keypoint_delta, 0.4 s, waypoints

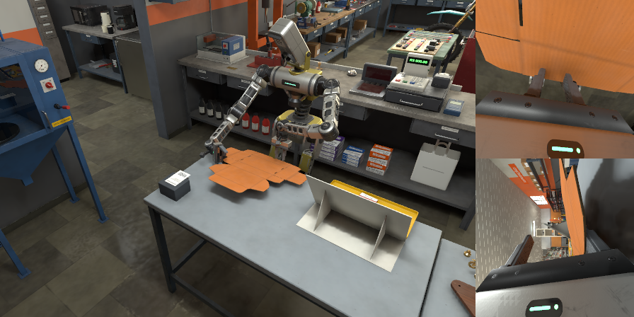R -97 983 1446, 44 -9 -89, -11 98 -16, 89. L 224 1074 1594, -6 100 -7, -80 0 60, 37. Base. Camera 1883, -2 56 83, 100 3 0

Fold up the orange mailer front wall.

R500499500499505500499497502 L492481487433484471491485427 B500500500
